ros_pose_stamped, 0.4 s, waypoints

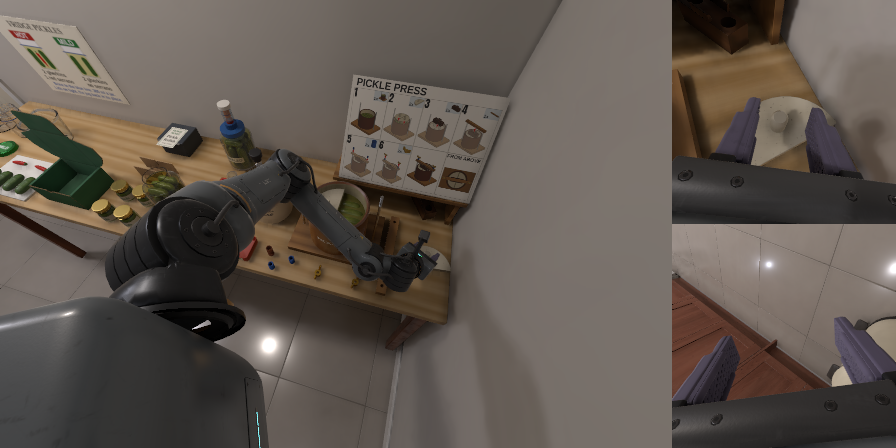R -32 -165 658, -63 10 -77, 76 -8 -64, 94. L 539 363 871, 71 41 -57, 49 -87 0, 46. Base. Head 75 57. Camera 178 67 1611, 14 52 -84, 97 -25 0
right_pose: {position: {x: -0.0324, y: -0.1647, z: 0.6582}, orientation: {x: -0.703, y: -0.624, z: 0.217, w: 0.262}}
right_gripper: {position: 0.0940}
left_pose: {position: {x: 0.5389, y: 0.3626, z: 0.8712}, orientation: {x: -0.857, y: -0.226, z: -0.447, w: 0.120}}
left_gripper: {position: 0.0463}
base: {forward: 0.0000, left: 0.0000, turn_left: 0.000}
head: {pan: 1.315, tilt: 0.998}

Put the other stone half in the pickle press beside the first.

right_pose: {position: {x: -0.0324, y: -0.1645, z: 0.6582}, orientation: {x: -0.703, y: -0.624, z: 0.217, w: 0.262}}
left_pose: {position: {x: 0.5570, y: 0.3737, z: 0.8211}, orientation: {x: -0.856, y: -0.237, z: -0.443, w: 0.122}}
base: {forward: 0.0000, left: 0.0001, turn_left: 0.000}
head: {pan: 1.313, tilt: 0.998}
